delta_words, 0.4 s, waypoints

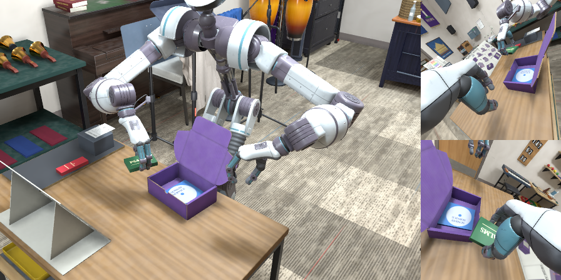R -242 882 1298, 0 100 0, 45 0 -90, 69, tips 22 16 153, 30 105 155, 6 106 154. L 125 822 1110, -25 97 0, 97 25 0, 30, tips 21 -33 153, 30 -83 154, 6 -83 155. Base. Camera 1841, 1 52 85, 100 -2 0

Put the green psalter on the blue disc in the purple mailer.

R right 156 down 6 near 21 ccw 18 close 15t502525496i499481499m500495499 L right 0 tipaway 0 close 1t500500499i500500500m500500500
